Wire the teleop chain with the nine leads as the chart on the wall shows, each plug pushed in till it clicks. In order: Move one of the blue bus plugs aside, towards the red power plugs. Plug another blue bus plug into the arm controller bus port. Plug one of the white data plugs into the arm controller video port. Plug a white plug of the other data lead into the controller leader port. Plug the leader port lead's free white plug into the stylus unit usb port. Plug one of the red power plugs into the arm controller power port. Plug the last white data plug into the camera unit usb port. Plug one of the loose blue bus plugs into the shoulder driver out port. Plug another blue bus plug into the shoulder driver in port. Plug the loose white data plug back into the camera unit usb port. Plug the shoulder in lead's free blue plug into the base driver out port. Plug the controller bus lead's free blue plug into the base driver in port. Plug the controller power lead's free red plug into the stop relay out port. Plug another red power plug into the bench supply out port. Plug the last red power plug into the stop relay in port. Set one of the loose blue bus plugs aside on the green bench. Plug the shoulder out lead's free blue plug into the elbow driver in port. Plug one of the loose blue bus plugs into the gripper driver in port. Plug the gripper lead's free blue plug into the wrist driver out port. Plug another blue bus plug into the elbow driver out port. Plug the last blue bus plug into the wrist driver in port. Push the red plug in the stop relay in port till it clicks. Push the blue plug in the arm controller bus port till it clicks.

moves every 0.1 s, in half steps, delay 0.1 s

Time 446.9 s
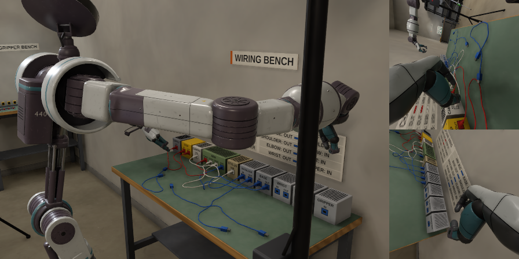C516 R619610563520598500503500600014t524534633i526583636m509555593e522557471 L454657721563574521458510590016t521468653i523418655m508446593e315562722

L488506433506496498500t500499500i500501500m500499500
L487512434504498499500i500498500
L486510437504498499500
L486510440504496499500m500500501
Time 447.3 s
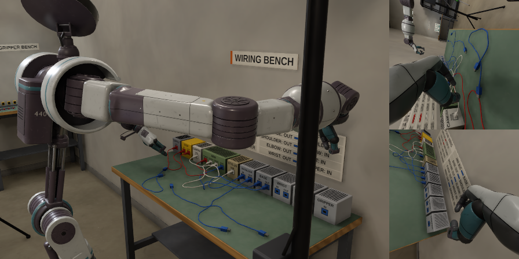C516 R619610563520598500503500600014t524534633i526583636m509555593e522557471 L452659707563573526455507589013t521466653i523420655m509445592e312560721

L489510447504496499500
L490510453504498499500
L494510458504498499500
L492510460503498501500
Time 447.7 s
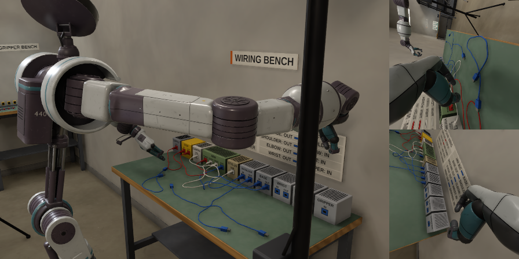C516 R619610563520598500503500600014t524534633i526583636m509555593e522557471 L450661696563572530453504588014t521466653i523418655m509445593e313558721

L495508467503498501500
L494504477
L496504483
L495504486
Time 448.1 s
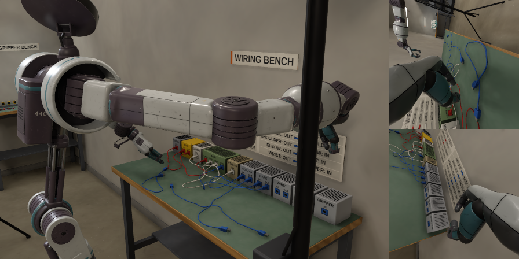C516 R619610563520598500503500600014t524534633i526583636m509555593e522557471 L449663690563571533452502588014t521466653i523418655m509445593e317555723

L498502489
L499500496
hold
L501500502500498500500
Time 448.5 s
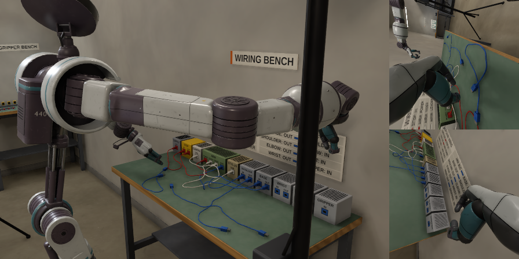C516 R619610563520598500503500600014t524534633i526583636m509555593e522557471 L448663688562571533452502588014t521466653i523418655m509445593e317555723

L500500500
hold
L500504500
L500520500
